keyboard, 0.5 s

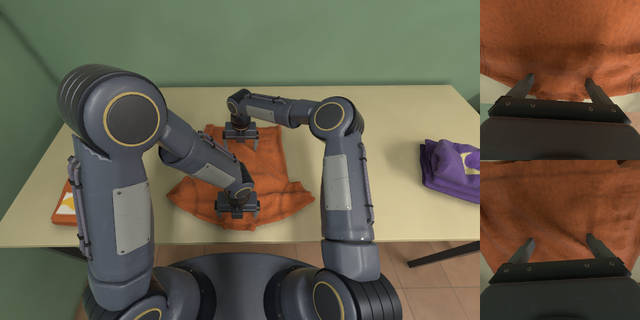R 2 665 538, 0 100 0, 100 0 1, 104. L -8 666 259, 0 100 1, 100 0 0, 104. Base. Head 0 54. Camera 680, 0 81 58, 100 0 0

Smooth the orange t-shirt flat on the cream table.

R> d1 f1 w22 L> s3 k1 l1
